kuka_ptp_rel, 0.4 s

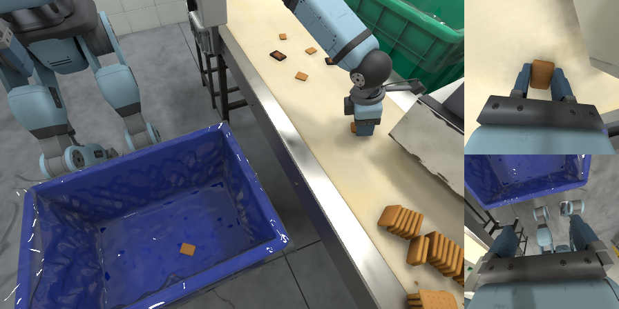R joints 82 4 -79 93 -97 101 -92, 502 97 1078, 0 0 -100, 0 -100 0, 94. L joints 72 54 -102 34 93 -51 44, 665 812 818, 17 27 -95, 85 -53 0, 38. Torso joints 311. Camera 928 360 1301, -52 16 -84, 34 94 -3

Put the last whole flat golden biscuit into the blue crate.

R: PTP_REL {A1 -0.04, A2 0.06, A3 -0.01, A4 0.11, A5 -0.03, A6 -0.03, A7 0.04}
L: PTP_REL {A1 2.09, A2 0.68, A3 -3.77, A4 1.76, A5 1.64, A6 0.44, A7 1.01}
L: GRIP(32.7)
